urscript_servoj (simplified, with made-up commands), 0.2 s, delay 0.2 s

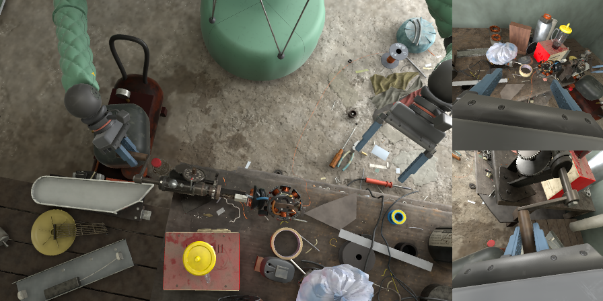R joints 21 45 -20 110 -111 62 -75, 778 -275 510, 48 59 -64, 79 1 61, 24. L joints 21 45 -3 130 -125 73 10, 718 323 731, 77 -40 -50, -47 -89 0, 101. Torso joints 309. Camera 926 19 1501, -21 -4 -98, -18 98 0
right: servoj([0.3702, 0.7815, -0.3571, 1.9227, -1.9309, 1.0819, -1.3047])
right: rq_move(200)
left: servoj([0.3630, 0.7923, -0.0448, 2.2629, -2.1809, 1.2676, 0.1662])
left: rq_move(22)
set_torso([0.309])

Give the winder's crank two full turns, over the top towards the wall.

right: servoj([0.4571, 0.8162, -0.3294, 1.9948, -1.8875, 1.1791, -1.2081])
right: rq_move(210)
left: servoj([0.4810, 0.7912, -0.2612, 2.2674, -2.3242, 1.3341, 0.0456])
left: rq_move(32)
